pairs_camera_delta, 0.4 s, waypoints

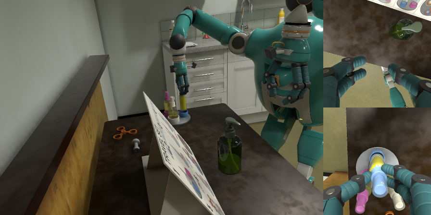R 99 -80 1143, 12 92 38, 28 33 -90, 14, tips 0 -15 144, 12 15 146, -12 16 145. L 316 -33 621, -1 92 40, -38 -37 85, 35, tips 0 27 145, 12 -26 146, -12 -25 146. Base. Camera 527, -11 -91 -39

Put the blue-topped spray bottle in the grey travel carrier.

R: position x=+0 y=+1 z=+0 rotation rx=-0.1 ry=+0.0 rz=+0.1 grip=-13 thumb thumb_x=+0 thumb_y=+26 thumb_z=-14 index index_x=+0 index_y=-22 index_z=-10 middle middle_x=+0 middle_y=-27 middle_z=-14 | L: position x=+0 y=+0 z=+0 rotation rx=-0.2 ry=-0.2 rz=+0.4 grip=+1 thumb thumb_x=+0 thumb_y=+0 thumb_z=+0 index index_x=+0 index_y=-1 index_z=+0 middle middle_x=+0 middle_y=-1 middle_z=+0 | base forward=+0 left=+0 turn_left=+0.0
